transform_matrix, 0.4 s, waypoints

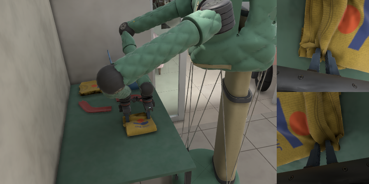R 428 86 21, 0 -1 -100, 29 -96 1, 14. L 562 127 23, 0 0 -100, -29 96 0, 14. Base. Camera 303 1301 923, 12 -86 -50, -99 -10 -7
right matrix: 0.957 0.289 0.001 0.428 0.289 -0.957 -0.006 0.086 -0.001 0.006 -1.000 0.021; gripper: 0.014
left matrix: -0.957 -0.289 0.004 0.562 -0.289 0.957 0.000 0.127 -0.004 -0.001 -1.000 0.023; gripper: 0.014
base: 0.000 0.000 0.000

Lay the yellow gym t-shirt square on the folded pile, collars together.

right matrix: 0.958 0.288 -0.001 0.426 0.288 -0.958 -0.001 0.089 -0.001 0.000 -1.000 0.018; gripper: 0.005
left matrix: -0.957 -0.290 0.003 0.561 -0.290 0.957 0.000 0.130 -0.003 -0.001 -1.000 0.019; gripper: 0.007
